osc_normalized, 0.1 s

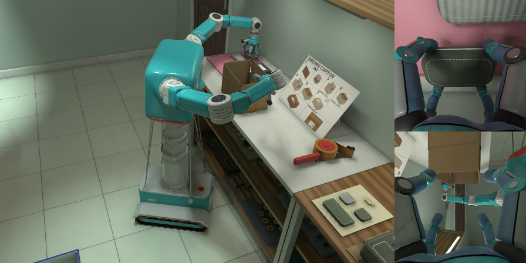R 452 -122 281, -18 79 -58, -78 24 57, 85, tips 0 -49 123, 49 0 123, 0 49 123, -49 0 123. L 424 693 61, 0 1 -100, -97 26 0, 77, tips 0 47 124, 47 0 123, 0 -44 123, -43 0 123. Base. Camera 313 -1585 1112, -9 78 -61, 99 13 2

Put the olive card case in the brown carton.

[0.000, 0.000, 0.000, 0.000, 0.000, 0.000, -0.37, 0.000, 0.000, 0.000, 0.000, 0.000, 0.000, 0.000, 0.000, 0.000, 0.000, 0.000, 0.000, -0.004, -0.052, 0.102, 0.000, 0.000, 0.000, 0.00, 0.000, 0.000, 0.000, 0.000, 0.000, 0.000, 0.000, 0.000, 0.000, 0.000, 0.000, 0.000, 0.000, 0.000, 0.000]
